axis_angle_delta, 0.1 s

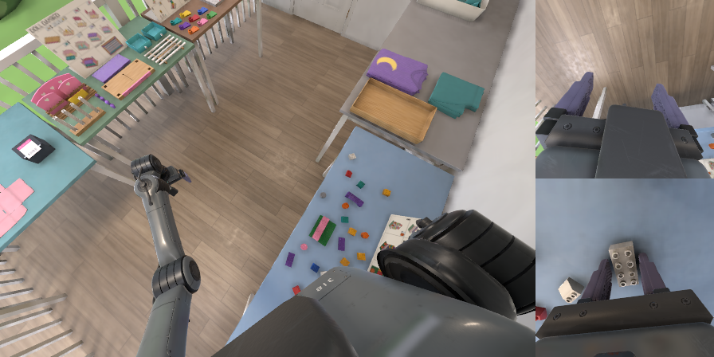R -230 -171 778, 0 0 -100, -95 -31 0, 44. L 607 188 980, 0 0 -100, 0 -100 0, 94. Base. Camera 205 -28 1731, 27 -17 -95, -53 -85 0

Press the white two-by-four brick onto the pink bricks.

right position: 0.0 0.0 0.0; rotation: 0.35 0.87 0.35 0.1
left position: 0.0 0.0 0.0
base: 0.0 0.0 0.0
